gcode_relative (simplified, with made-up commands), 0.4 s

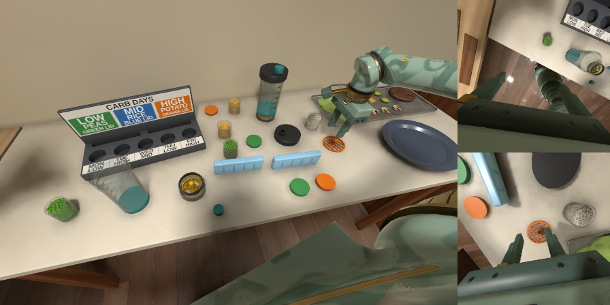R 377 -553 95, 0 0 -100, 96 -28 0, 44. L 419 342 356, 0 0 -100, 0 -100 0, 110. Base. Head -26 51. Camera 127 -33 530, 56 -28 -78, -44 -90 0

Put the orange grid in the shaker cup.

T1 G91 G1 X-2.9 Y-28.4 Z-4.3 A-0.3 B-0.2 C0.8 S43.6
